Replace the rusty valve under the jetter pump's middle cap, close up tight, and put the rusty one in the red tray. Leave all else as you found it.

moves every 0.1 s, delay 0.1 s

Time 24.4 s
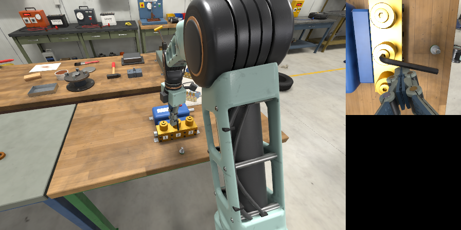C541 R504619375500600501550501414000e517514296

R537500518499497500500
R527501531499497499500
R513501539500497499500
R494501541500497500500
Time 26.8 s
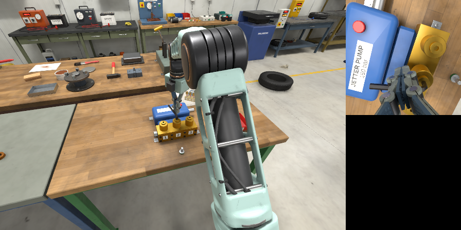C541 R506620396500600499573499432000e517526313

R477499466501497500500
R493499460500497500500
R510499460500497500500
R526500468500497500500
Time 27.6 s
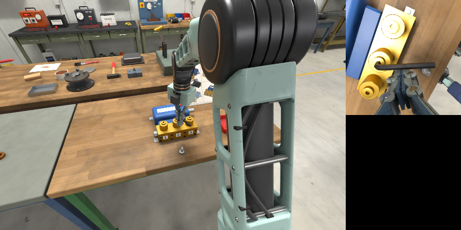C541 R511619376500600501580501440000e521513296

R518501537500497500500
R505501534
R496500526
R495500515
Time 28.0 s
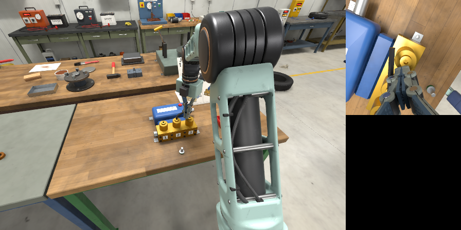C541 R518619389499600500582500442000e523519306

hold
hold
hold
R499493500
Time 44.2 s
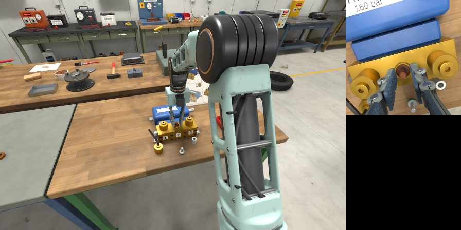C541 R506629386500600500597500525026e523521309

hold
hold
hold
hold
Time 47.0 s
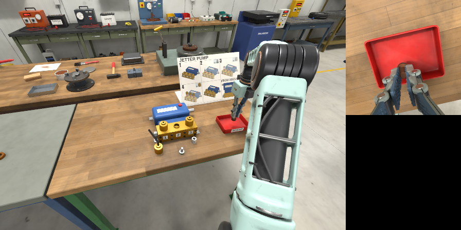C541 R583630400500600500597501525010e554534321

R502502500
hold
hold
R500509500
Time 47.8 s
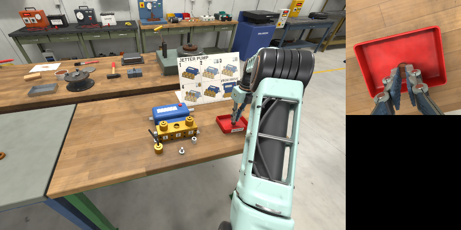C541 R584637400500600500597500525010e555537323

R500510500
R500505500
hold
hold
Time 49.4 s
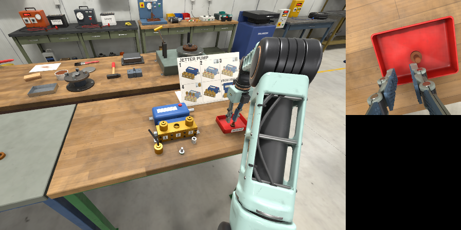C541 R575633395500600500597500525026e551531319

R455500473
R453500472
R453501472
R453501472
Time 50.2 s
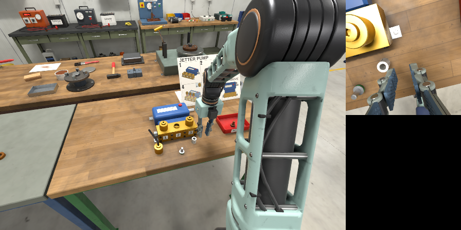C541 R535634371500600501597499525026e534514300

R457501474
R463501478
R470503482
R478506487
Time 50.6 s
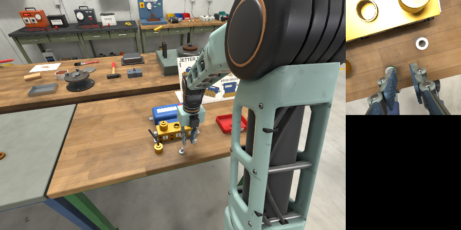C541 R517634360500600501597499525026e529511292

R487506492
hold
hold
R500500501
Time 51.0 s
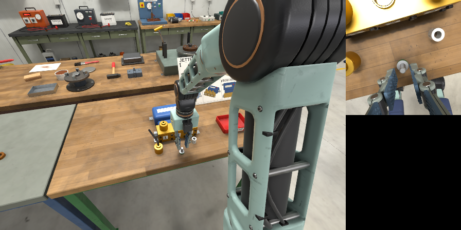C541 R512636357500600500597500525026e527511291

hold
R499504500
R499510500
R499514500
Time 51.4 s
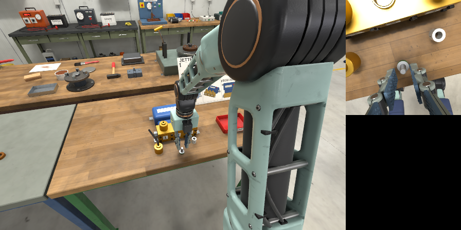C541 R512638357500600500597500525026e527511292

R500513501
R500509500
hold
R500501499
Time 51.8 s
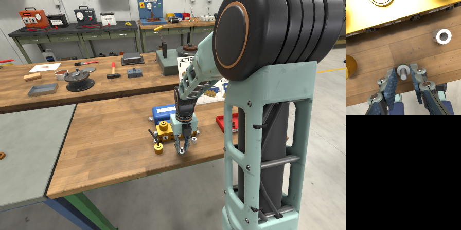C541 R512642357500600500597500525026e526512295

R500500500500500500474
R500500500
hold
hold
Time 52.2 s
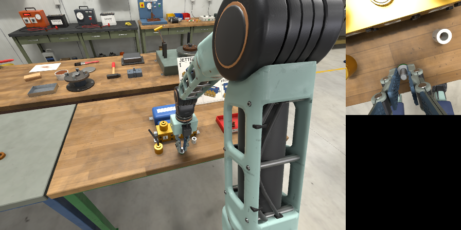C541 R512642357500600500597500525012e526513295

hold
hold
hold
hold
R500492501
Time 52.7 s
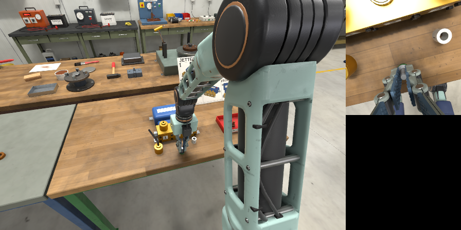C541 R512642357500600500597500525010e526513295

R500484503
R498477509
R496473516
R495470524
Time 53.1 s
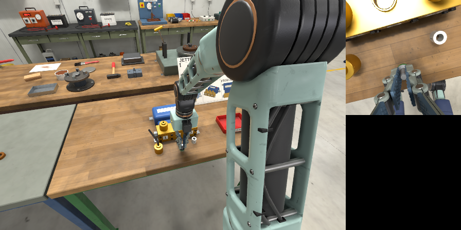C541 R511636359500600500597500525010e527511293

R494469529
R494474531
R494481532
R494490531
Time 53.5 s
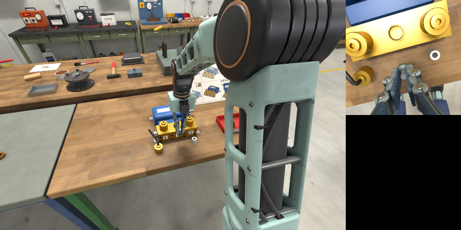C541 R509623371500600500597500525010e526513296

R494496530
R495502524
R496505517
R498504509
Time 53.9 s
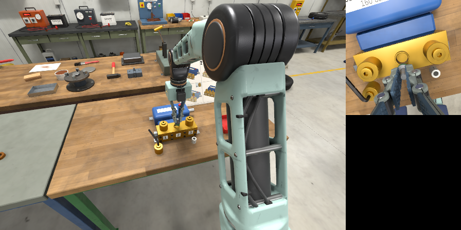C541 R506621383500600499597500525010e524518305

hold
hold
hold
R500506500
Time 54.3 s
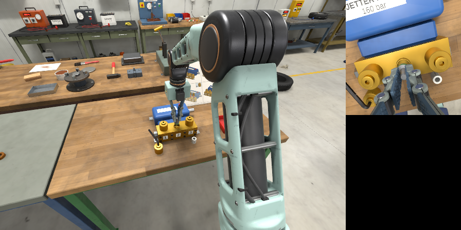C541 R506622386500600500597500525010e524519307

R500512500
R500513500
R500510499
R500508499
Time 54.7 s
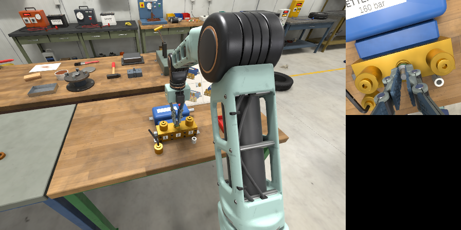C541 R506626386500600500597500525010e524520308

R500508499
hold
hold
R500500499
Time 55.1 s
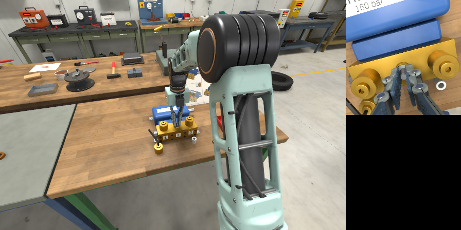C541 R506629386500600500597500525010e524521308

hold
R500500499499500500515
hold
hold
hold
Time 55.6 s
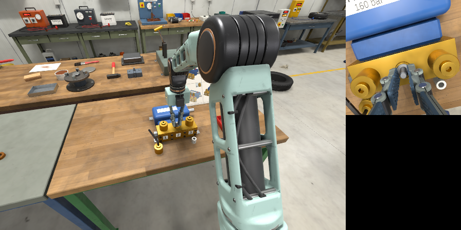C541 R506629386500600500597500525017e524521309

R500498500
R501492500
R502485500
R505480497
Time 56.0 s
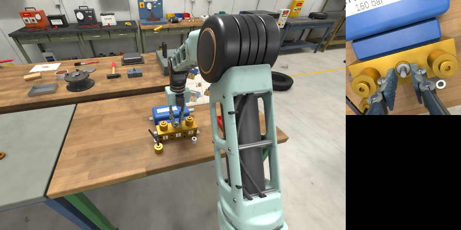C541 R506627386500600500597500525025e524520308

R508480495500500500510
R514484491
R520491488
R524497486
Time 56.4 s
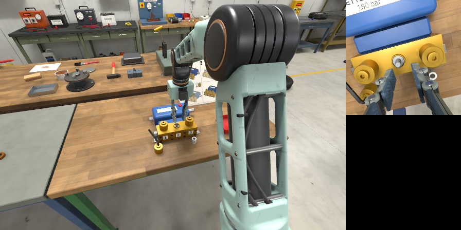C541 R510619383500600500597500525036e526517304

R523505486
R521515488
R518523489
R517530489
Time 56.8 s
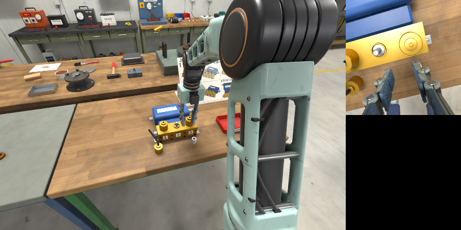C541 R520622377500600500597500525036e529514299

R516533490
R513529492
R508521495
R503511498
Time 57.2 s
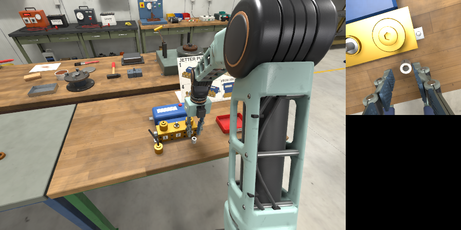C541 R527635373500600500597500525036e531515301

hold
hold
hold
hold
R500507500
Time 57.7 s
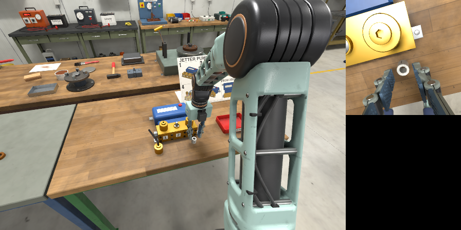C541 R528638373500600500597500525036e531516302

R499513500
R499514500
R500512500
R500507500
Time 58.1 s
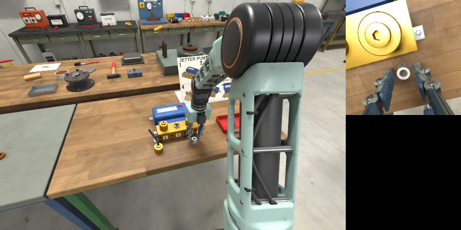C541 R527642373500600500597500525036e531517305

hold
hold
R500500499500500500476
hold
hold
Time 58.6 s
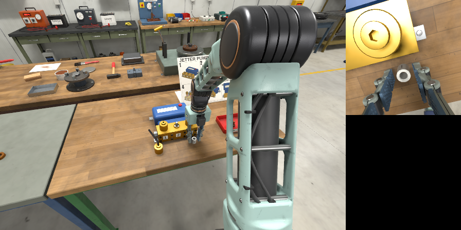C541 R527644373500600500597500525035e531518306

hold
hold
hold
hold
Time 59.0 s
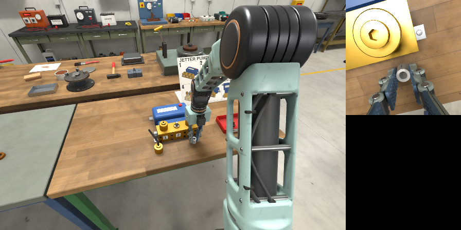C541 R527644373500600500597500525022e531518306

hold
R499491501
R498482502
R495472503
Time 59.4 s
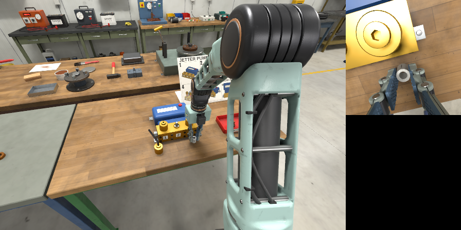C541 R527643373500600500597500525022e531518305

R491466506
R486463509
R483465511
R480471512
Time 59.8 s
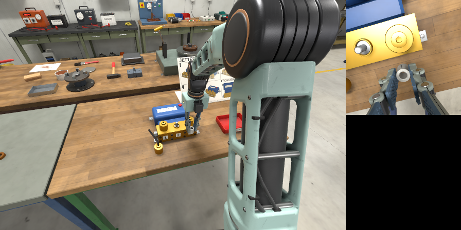C541 R522626376500600500597500525022e530515300

R477480513
R475490515
R474496517
R478501514
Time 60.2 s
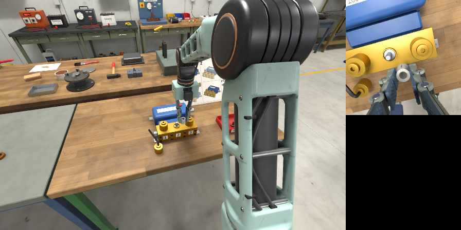C541 R512618382500600500597500525022e527516301

R483504510
R492504505
hold
R500500500
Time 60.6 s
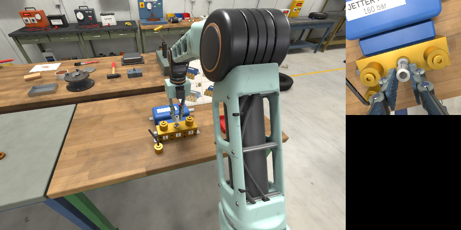C541 R506620386500600500597500525022e524519306

hold
R500501500
R500508500
R500515500
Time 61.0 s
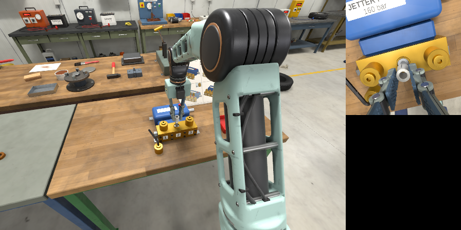C541 R506620386500600500597500525022e524519306

R500516500
R500514500
R500512499
R500509500
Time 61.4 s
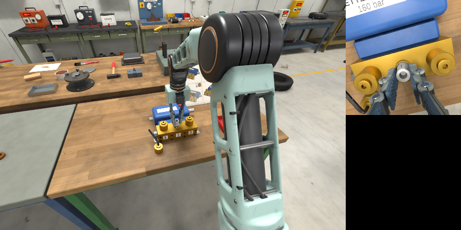C541 R506627386500600500597500525022e524520308

R500504500
R500501500
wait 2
R500501500500500500514
hold
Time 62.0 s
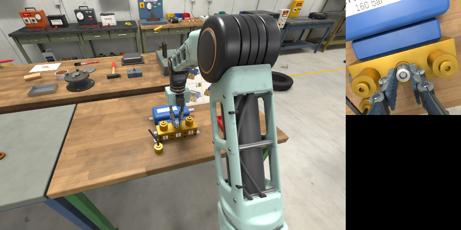C541 R506628386500600500597500525022e524521309

hold
hold
hold
hold
R500496500
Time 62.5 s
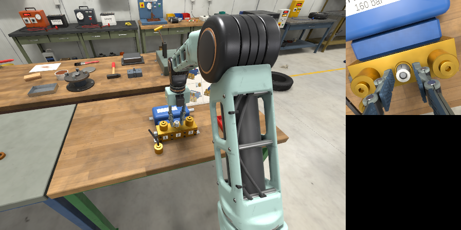C541 R506629386500600500597500525036e524521309

R500488500
R499482499500499500500
R497480496500498500500
R494483492500497500500
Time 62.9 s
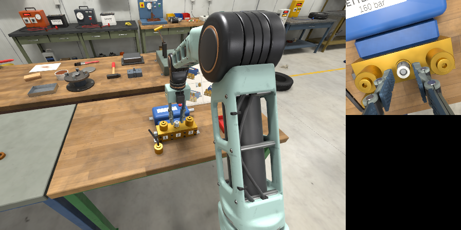C541 R506624385500600500597500526036e524520307

R490487489500496500500
R486493482499494500518
R481498476500492500500
R476503470500490500500
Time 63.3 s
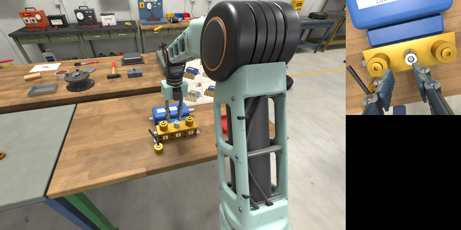C541 R502618380500600500595500532037e524516302

R472509467500488500500
R474512469499488500500
R478512473499490500500
R483513479500493500500
